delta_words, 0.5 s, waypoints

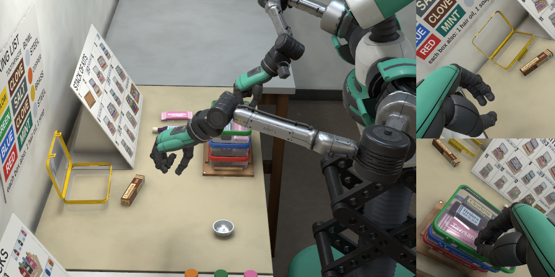R 121 925 1600, 0 100 1, -100 0 4, 0, tips 15 43 124, 23 50 125, 6 50 125, -10 41 59, -22 41 54. L -70 870 1242, -9 100 4, 94 10 -32, 15, tips 15 -32 124, 24 -62 125, 7 -62 125, -10 -40 66, -22 -39 59. Base. Camera 1075, 1 54 84, 100 -1 0

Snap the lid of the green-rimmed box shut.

R left 14 up 23 away 23 tipaway 0t501509497i499497499m500497498r500500499l500501498 L left 32 down 22 away 31 tipaway 1 ccw 4 tipleft 3 open 1t500500500i500500500m500500500r500500500l500500500 B500500500
